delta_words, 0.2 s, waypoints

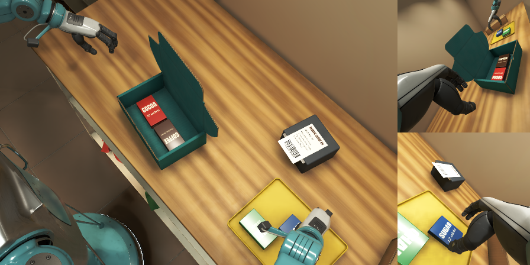R 249 992 199, -1 100 0, 73 0 68, 70, tips 15 4 125, 21 89 125, 4 89 126. L -287 905 688, 26 97 -1, -97 26 3, 40, tips 15 -19 125, 21 -74 125, 4 -75 125. Base. Camera 1858, -1 90 43, 100 2 0

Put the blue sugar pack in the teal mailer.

R right 2 down 4 tipaway 0 close 1t500499500i500500500m499501500 L right 0 tipaway 0 open 1t500500500i500501500m500500500 B500500500
